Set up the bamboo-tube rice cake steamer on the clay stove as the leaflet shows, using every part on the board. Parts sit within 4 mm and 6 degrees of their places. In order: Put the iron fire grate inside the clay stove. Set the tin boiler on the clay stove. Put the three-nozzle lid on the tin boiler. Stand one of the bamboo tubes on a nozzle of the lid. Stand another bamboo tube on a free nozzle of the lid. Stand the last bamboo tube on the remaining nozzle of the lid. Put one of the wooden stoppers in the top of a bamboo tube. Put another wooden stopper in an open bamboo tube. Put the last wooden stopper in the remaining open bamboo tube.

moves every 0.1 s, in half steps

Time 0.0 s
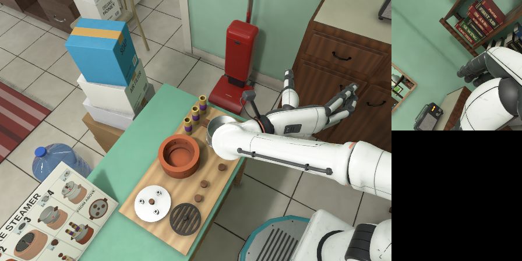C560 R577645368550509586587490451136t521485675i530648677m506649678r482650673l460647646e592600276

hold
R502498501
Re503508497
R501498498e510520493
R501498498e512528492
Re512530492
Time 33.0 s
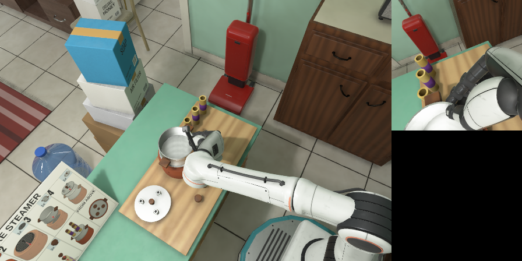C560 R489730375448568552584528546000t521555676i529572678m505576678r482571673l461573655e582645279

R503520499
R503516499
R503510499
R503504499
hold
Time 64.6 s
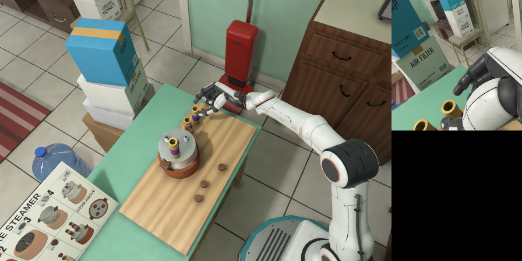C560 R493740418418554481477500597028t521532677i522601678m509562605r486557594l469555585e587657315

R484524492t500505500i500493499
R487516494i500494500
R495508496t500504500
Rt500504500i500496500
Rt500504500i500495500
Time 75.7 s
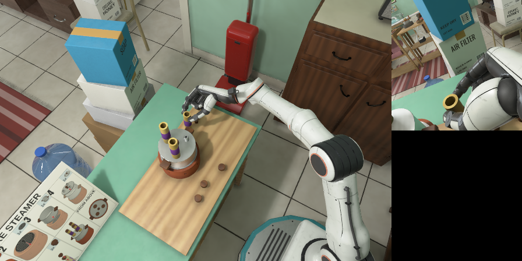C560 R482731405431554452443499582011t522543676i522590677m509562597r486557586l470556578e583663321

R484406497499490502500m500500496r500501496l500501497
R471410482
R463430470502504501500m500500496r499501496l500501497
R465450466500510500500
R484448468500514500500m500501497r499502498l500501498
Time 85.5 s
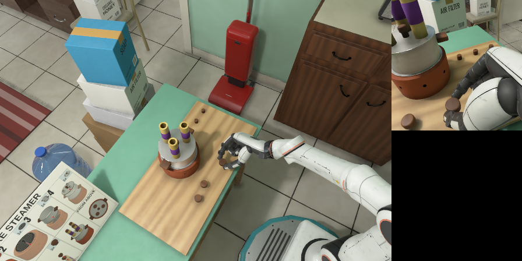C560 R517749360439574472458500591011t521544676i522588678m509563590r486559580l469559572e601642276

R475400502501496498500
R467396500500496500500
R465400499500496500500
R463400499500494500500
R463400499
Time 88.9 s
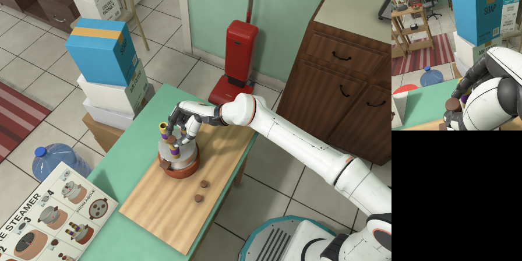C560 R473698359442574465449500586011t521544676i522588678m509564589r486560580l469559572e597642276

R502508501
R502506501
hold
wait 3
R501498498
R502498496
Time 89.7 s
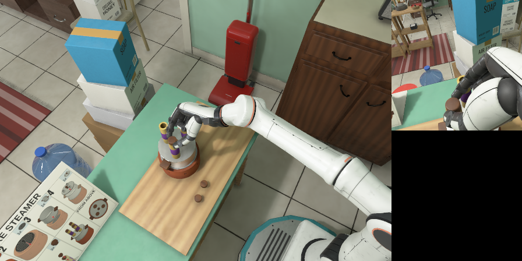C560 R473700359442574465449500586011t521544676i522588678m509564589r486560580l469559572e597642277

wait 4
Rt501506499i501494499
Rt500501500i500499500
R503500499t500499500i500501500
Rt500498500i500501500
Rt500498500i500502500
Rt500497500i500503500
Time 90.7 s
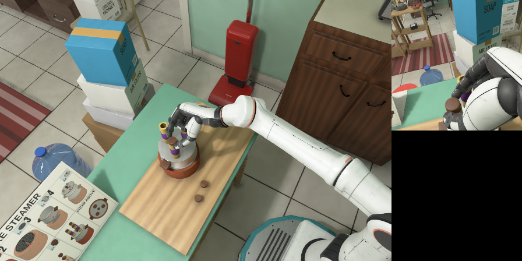C560 R473700358442574465449500586015t521541676i522591678m509564589r486560580l469559572e597642276

Rt500492500i499509500m500499506r500500504l501498504
Rt500492500i499509500r500498505l500498504
R500498500m500499511r500496506l501497508
R504494502m500500506r500498508l500499505
R513480506m500501505l500500505
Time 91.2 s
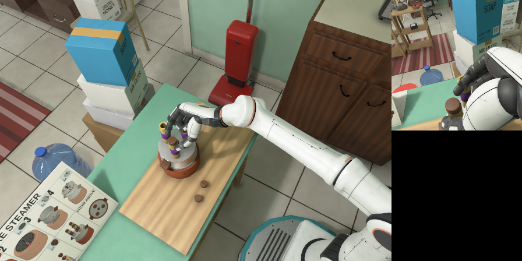C560 R473700359442574465449500586027t521533676i521601678m509562599r486557587l469556580e597642277

R527464513m500500503r500501505l501500502
R552458515m500500503r500500503l501500502
R577468514m500500503l501500502
R586492504499500502500m500500503r500500502l500500502
R584524495l500499502
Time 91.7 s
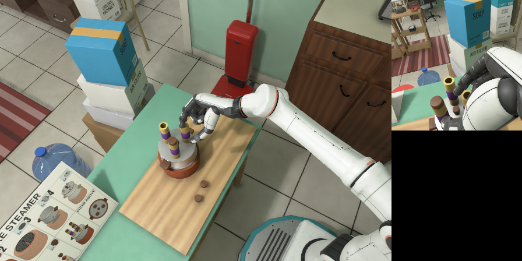C560 R489693361441574466449500586028t521533676i521601678m509562603r486557593l470556583e602642271

R563562483497498501500m500500502
R542590471497498503500
R527606466497498503500
R517606464497500503500
R512608464
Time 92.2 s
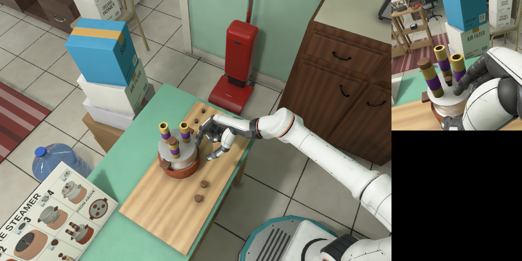C560 R499715354439571464449500586028t521533676i521601678m509562605r486557594l469555585e606642265

R511608461497500501500
R510606463497500503500
R510602465
R508594468497500501500
R505580476
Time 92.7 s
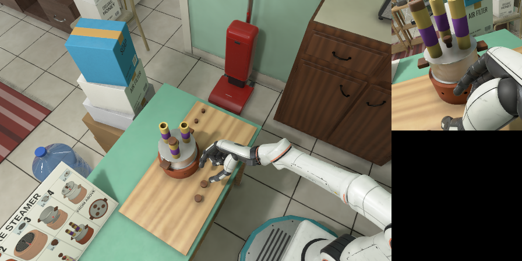C560 R501743345438569462448500586028t521533676i521601678m509562605r486557594l469555585e602642271

R499560484
R496542489
R497520497
hold
hold
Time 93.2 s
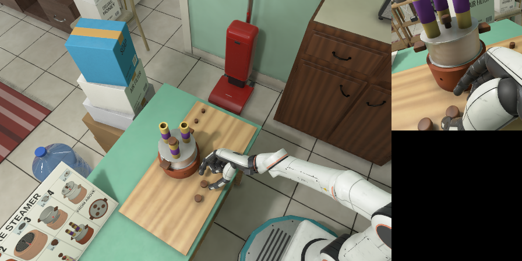C560 R500753342438568462448501586028t521533676i521601678m509562605r486557594l469555585e599642276

R501498498
hold
hold
R500498500499500502500
hold
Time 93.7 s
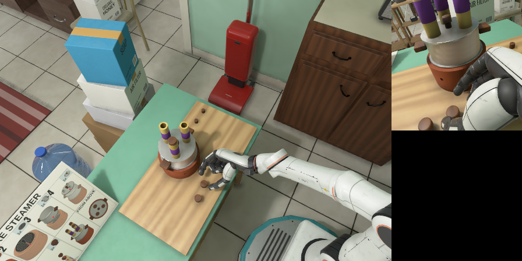C560 R500753342438568462448501586028t521533676i521601678m509562605r486557594l469555585e599642276

hold
R500502500
R496514498
R495526497502500501500
R495532497
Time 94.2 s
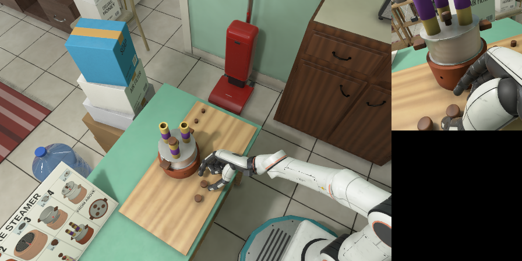C560 R499756342437568462448500586028t521533676i521601678m509562605r486557594l469555585e597643279

R493530497t500502500i500496500
R495524496t500505500i500494500
R497516497i500494500
R499508497t500504500i500494500
Rt500504500i500494500
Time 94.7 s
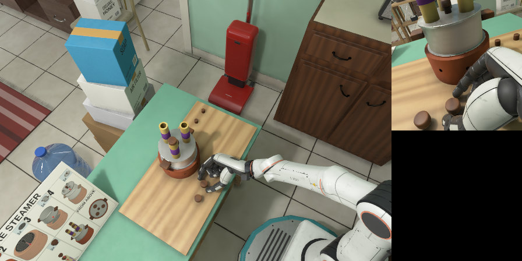C560 R498762341437568462448500586020t521538676i522595678m509562605r486557594l469555585e594644283

Ri500494499
Rt500504500i500493500
Rt500504500i500494500
Rt500501500i500498500
Rt501504499i501496498m500500499r500500499l501500499
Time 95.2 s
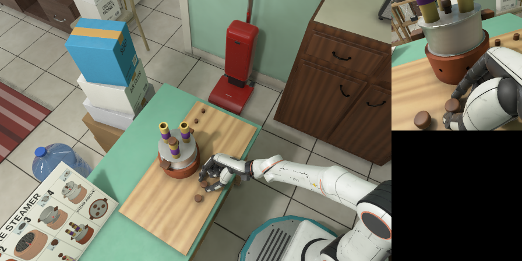C560 R498762341437568462449500586013t521541677i522588679m509562605r486557594l469555585e594644283

Rt501509498i502492497m500500496r500500496l501501496
R502496501t501513496i502489496m500499495
R505480503m500500495r500500496l501501496
R510460507t501513497i501489497m500500495r500500496l501501497
R511438514t501512497i501488497m500500496r500500496l501501497
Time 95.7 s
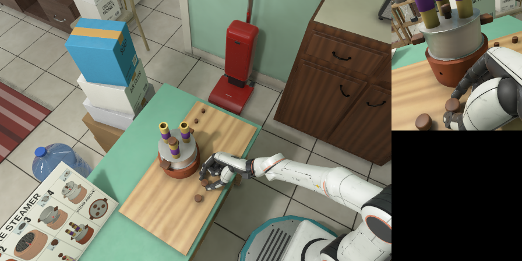C560 R499758342437568463449500586011t522542676i522587678m509562599r486557589l470557579e597643280

R510420522m500500496r500500496l500501497
R509408528m500500496r499501496l500500497
R506402534m500500496r499501496l500501497
R504398535m500500496r500501496l500501497
R502400534m500500496r500501497l500501497
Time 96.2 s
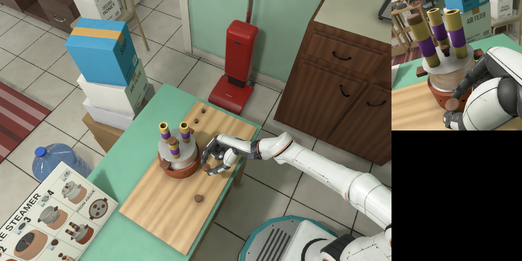C560 R501734349437568463449500586011t522542676i522587678m510562593r486558582l470558574e604642269

R502398538
R502400538m500502498r499502498l500501499
R501400536
R499400537
R491402540r500502499
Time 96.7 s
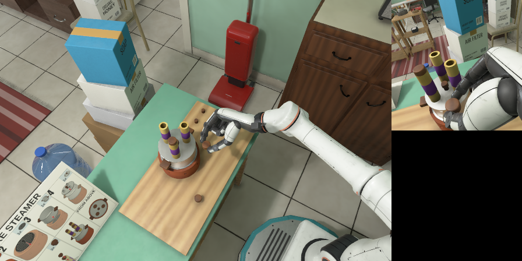C560 R502706359437568463449500586012t522542676i522587678m510564589r486560580l469560572e605642267

R477412545
R455434545
R438458544
R430482538
R435500532
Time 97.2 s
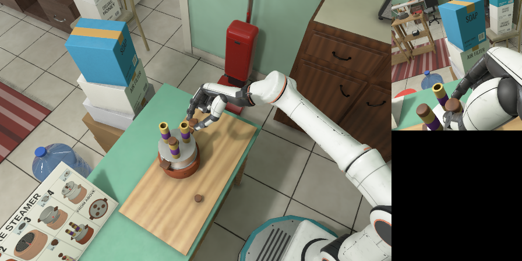C560 R489691372438569462448501585012t522542676i522587678m510564589r486561579l469560572e598643279

R454516519
R476522509
R492514503
hold
hold
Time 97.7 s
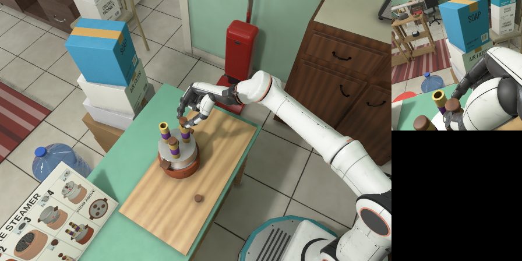C560 R482694375438568462448500586012t522542676i522587678m510564589r486561579l469560572e595644284

hold
hold
hold
R503500499
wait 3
R503500499
R503504499
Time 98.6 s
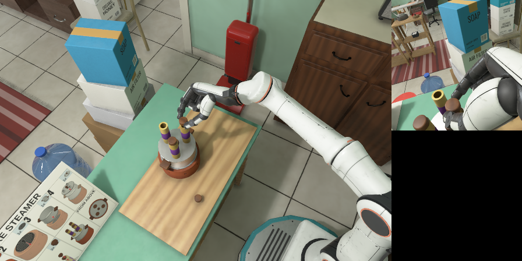C560 R483695375437568462448500586012t522542676i522587678m510564589r486561579l469560572e595644284

R503508499
R503510499
R500508500
R500508500
R503508499
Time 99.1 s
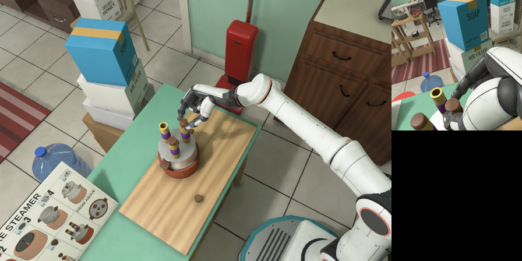C560 R483697375437568462448500586012t522542676i522587678m510564589r486561579l469560572e594644284

R503508499
R503508499
R501508498
R501506498
hold
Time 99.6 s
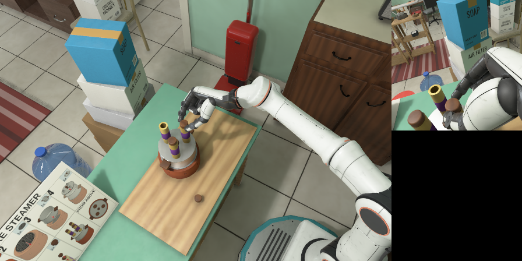C560 R483700375437568462448500586012t522542676i522587678m510564589r486561579l469560572e594644285

hold
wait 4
R503496499
hold
hold
hold
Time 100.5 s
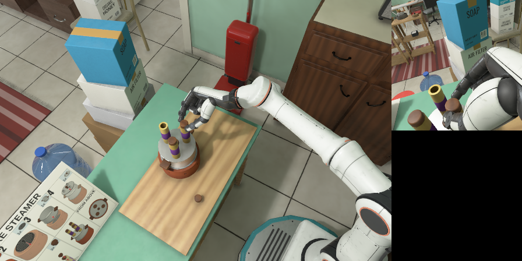C560 R483700375437568462448500586012t522542676i522587678m510564589r486561579l469560572e594644285

R501500498t500506499i501494498
Rt499500500i500499500
R501500498t500499500i500501500
Rt501499500i500502500
Rt501498500i500502500
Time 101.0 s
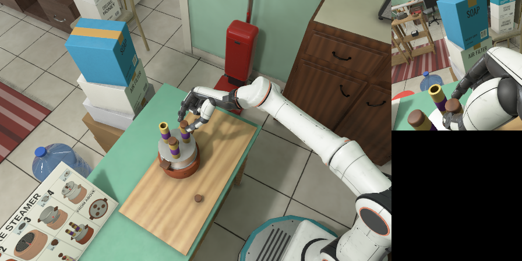C560 R483700375437568462448500586015t521540676i522589678m510564589r486561579l469560572e594644285

Rt500497500i499503500
Rt500492500i500510500m500497504r500498505l501497503
Ri500510500m500499505l500498504
Ri500507500m499499510r500498510l501497508
R504494502t500499500m499499510r500498507l500499505
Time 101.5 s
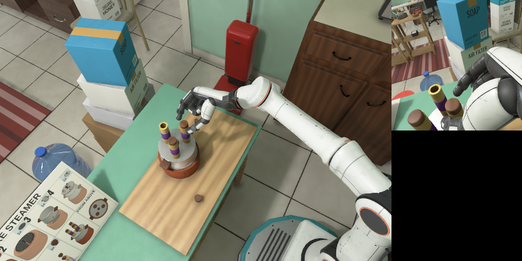C560 R483700375437568462448500586027t522533676i522600678m509563595r486559586l469557577e594644285

R513478506m499500508r500500505
R526464505m500499505r500500503l501500502
R541460488m500500503r500500503l501500502
R552468464500496500500l501500502
R559482439500494500500r500499502l500500503
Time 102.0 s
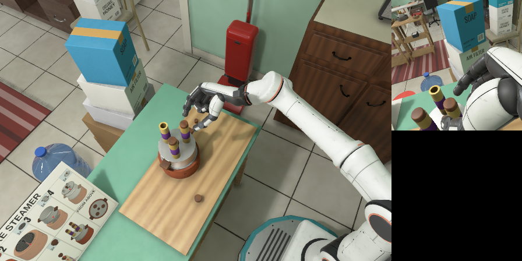C560 R491693372437568462448500585027t522533676i522601678m509561604r486558593l470556582e598643279

R558502421498494499500m500501501
R548528414498492499500l500499502
R533554418499490497500
R513578429499488497500
R500592438498488499500
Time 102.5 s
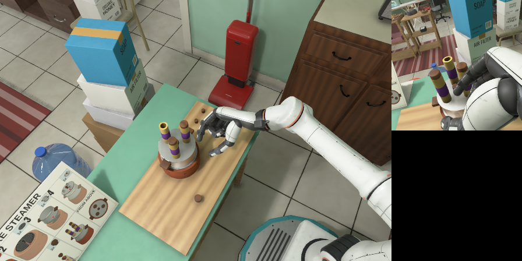C560 R501703351440568458443500582028t522533676i522601678m509562605r486557594l469555585e607642263

R490596449498488499500
R489598453499490497500
R487600452498490499500
R486596454500492500500
R486598454500494500500
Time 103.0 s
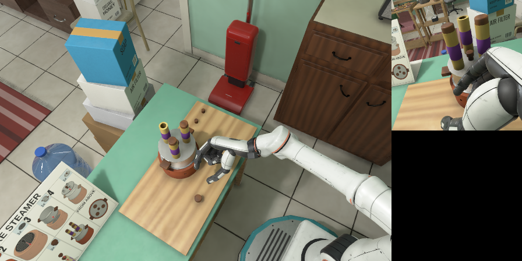C560 R498729338444568452435500576028t522533676i522601678m509562605r486557594l469555585e605642267

R487594457500494500500
R491586463500494500500
R491572472
R492552483500500500500
R494536489
